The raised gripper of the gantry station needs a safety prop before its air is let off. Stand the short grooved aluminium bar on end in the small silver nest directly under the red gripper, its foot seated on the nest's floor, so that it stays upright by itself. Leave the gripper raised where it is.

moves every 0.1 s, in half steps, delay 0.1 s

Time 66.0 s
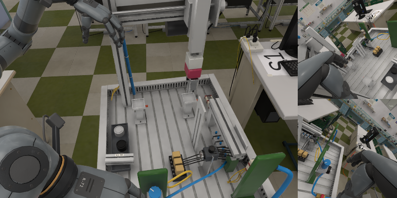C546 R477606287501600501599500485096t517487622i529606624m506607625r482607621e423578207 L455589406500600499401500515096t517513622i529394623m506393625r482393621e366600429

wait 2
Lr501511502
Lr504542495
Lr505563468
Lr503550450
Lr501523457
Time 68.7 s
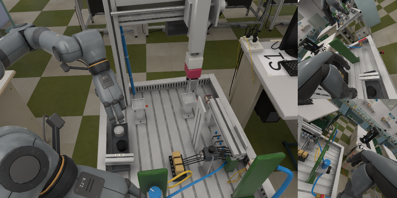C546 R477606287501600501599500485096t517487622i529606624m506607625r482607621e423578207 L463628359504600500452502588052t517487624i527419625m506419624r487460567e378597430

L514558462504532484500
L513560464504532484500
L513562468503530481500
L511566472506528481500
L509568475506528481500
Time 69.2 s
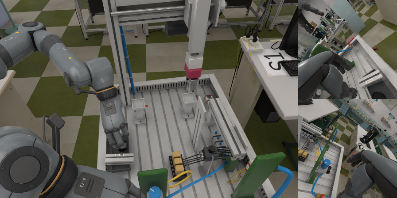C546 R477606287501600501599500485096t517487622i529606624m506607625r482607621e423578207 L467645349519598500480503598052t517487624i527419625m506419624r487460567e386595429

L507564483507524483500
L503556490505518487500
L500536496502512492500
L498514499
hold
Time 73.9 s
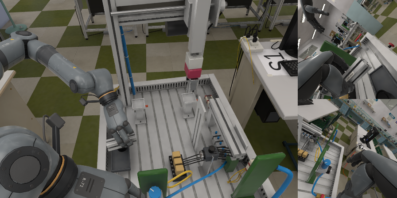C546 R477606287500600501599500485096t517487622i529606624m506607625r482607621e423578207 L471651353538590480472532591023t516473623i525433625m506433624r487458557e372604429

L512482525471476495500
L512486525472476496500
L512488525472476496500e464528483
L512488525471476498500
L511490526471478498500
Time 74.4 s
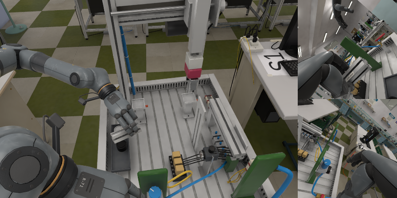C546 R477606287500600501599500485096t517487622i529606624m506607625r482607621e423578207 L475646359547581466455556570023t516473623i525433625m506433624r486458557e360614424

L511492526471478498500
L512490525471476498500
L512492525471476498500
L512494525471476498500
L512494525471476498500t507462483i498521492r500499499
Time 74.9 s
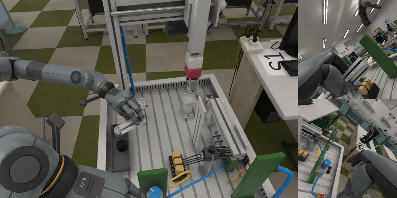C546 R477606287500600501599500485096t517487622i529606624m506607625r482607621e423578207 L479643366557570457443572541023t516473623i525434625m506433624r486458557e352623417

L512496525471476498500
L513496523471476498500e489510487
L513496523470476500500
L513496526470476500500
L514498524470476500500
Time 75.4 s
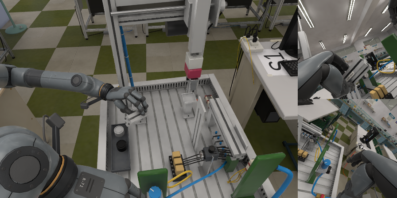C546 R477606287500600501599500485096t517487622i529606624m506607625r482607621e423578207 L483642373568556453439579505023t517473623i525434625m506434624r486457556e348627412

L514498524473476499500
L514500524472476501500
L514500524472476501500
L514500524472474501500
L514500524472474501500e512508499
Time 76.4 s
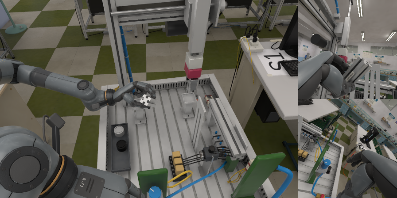C546 R477606287501600501599500485096t517487622i529606624m506607625r482607621e423578207 L492641387587534466452562438023t517473623i525434625m506434624r486457556e355626416

L518504526473474504500
L518504526474474502500
L520504527474474502500
L522506526474474502500
L522508526474474502500
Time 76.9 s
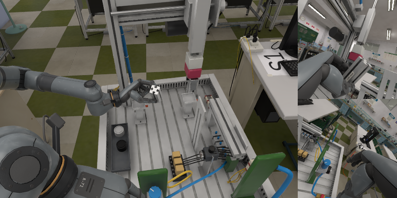C546 R477606287501600501599500485096t517487622i529606624m506607625r482607621e423578207 L498642395593530480469542415023t517473623i525434625m506434624r486457556e361632413

L522508526473472504500
L524510527473472504500
L529512527476472503500
L532516529476472503500
L536520531476472503500
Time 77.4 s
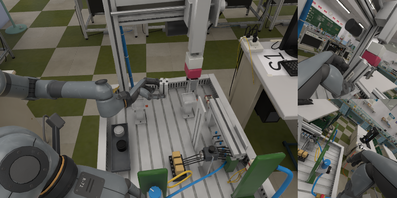C546 R477606287501600501599500485096t517487622i529606624m506607625r482607621e423578207 L505645403596529498492518402023t517473623i525434625m506434624r486457556e372641406

L540526531478474504500
L540530526485480503500
L535528519490486501500
L519518510
L505504503
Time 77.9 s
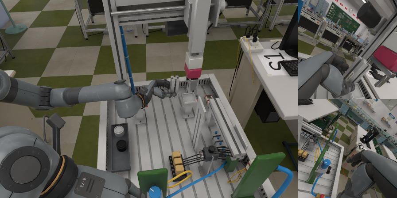C546 R477606287501600501599500485096t517487622i529606624m506607625r482607621e423578207 L515653410594533512513500401023t517473623i525434625m506434624r486457556e386646397

hold
hold
Lt505462483m500519492
hold
L507500499
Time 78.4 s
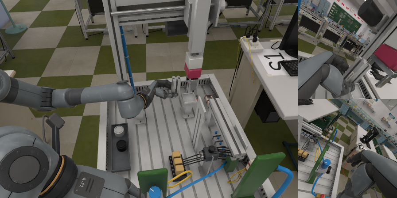C546 R477606287501600501599500485096t517487622i529606624m506607625r482607621e423578207 L516653411594533513513500401023t517473623i525434625m506434624r486457556e387646397

L522502498501500498500
L535502498500500496500
L543502501501500494500
L543502501
L536502501
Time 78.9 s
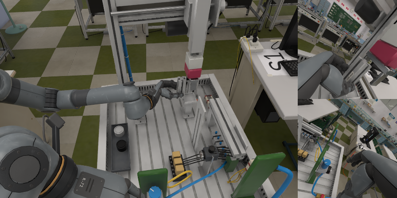C546 R477606287501600501599500485096t517487622i529606624m506607625r482607621e423578207 L523654411595530513513500401023t517473623i525434625m506434624r486457556e393646395

L526500503
L517500502
L511502501
L506508501
L504510500
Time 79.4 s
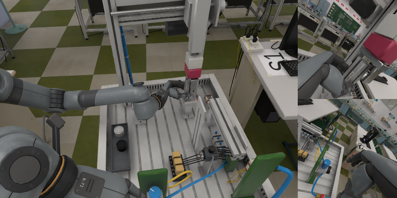C546 R477606287501600501599500485096t517487622i529606624m506607625r482607621e423578207 L530655411595530513513501401023t517473623i525434625m506434624r486457556e400645393

L502510501
L500508500
L498508499
L498508499
hold
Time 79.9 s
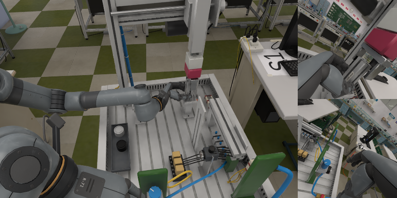C546 R477606287500600501599500485096t517487622i529606624m506607625r482607621e423578207 L531657411595529513513501401023t517473623i525434625m506434624r486457556e400645392

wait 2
L499504502t503471489i499516494m500514494
L499502502t501490498i500506499m500505499
Lt500501500i500499500m500499500
L500500500t500501500i500499500
Lt500501500i500498500m500498500
Lt500501500i500498500m500498500
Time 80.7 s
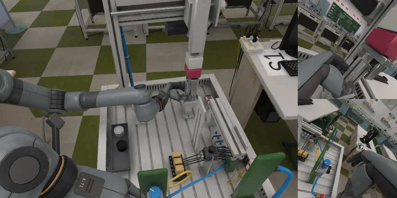C546 R477606287500600501599500485096t517487622i529606624m506607625r482607621e423578207 L531657411595529513513501401029t517476624i525431625m506432625r486457556e400645392

Lt500505500i501495500m500494500r500501502
L498498499t500510500i501490500m500489500r500502505
L489496499t500514500i501486500m500485500r500503506
L479494497t500516500i502484500m500484500r500502507
L466488495t500514500i501486500m500486500r500501505
L455482491m500492500
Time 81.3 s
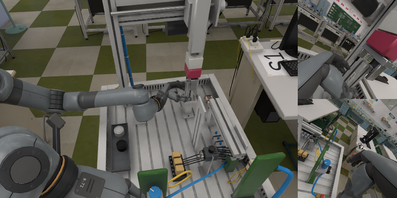C546 R477606287500600501599500485096t517487622i529606624m506607625r482607621e423578207 L528657411595530513513500401059t517491624i527416625m506415625r487460563e398646393

L444476486r500500502
L439470483
L442468485
L450470487
L464476487
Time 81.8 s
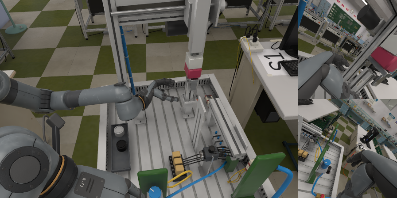C546 R477606287500600501599500485096t517487622i529606624m506607625r482607621e423578207 L513650408595530513513500401076t517500624i528407625m506407625r487460567e385648395

L475482491
L488490496
hold
L500500500
hold
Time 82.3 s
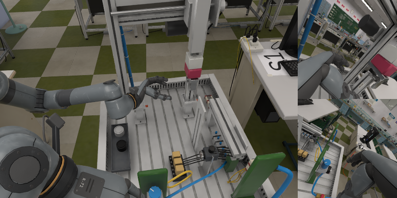C546 R477606287500600501599500485096t517487622i529606624m506607625r482607621e423578207 L507646406595530513513500401076t517500624i528407625m506407625r487460567e380648396

hold
hold
hold
hold
hold
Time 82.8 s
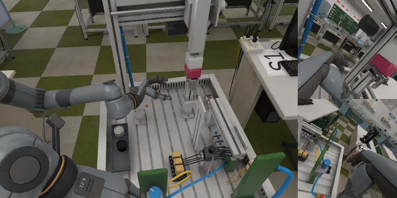C546 R477606287500600501599500485096t517487622i529606624m506607625r482607621e423578207 L507646406595530513513500401076t517500624i528407625m506407625r487460567e380648396

hold
hold
hold
hold
hold
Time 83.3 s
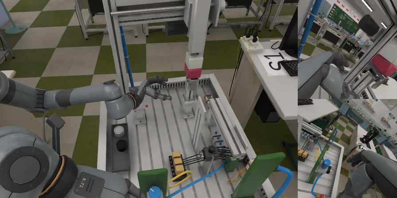C546 R477606287500600501599500485096t517487622i529606624m506607625r482607621e423578207 L507646406595530513513500401076t517500624i528407625m506407625r487460567e380648396

done
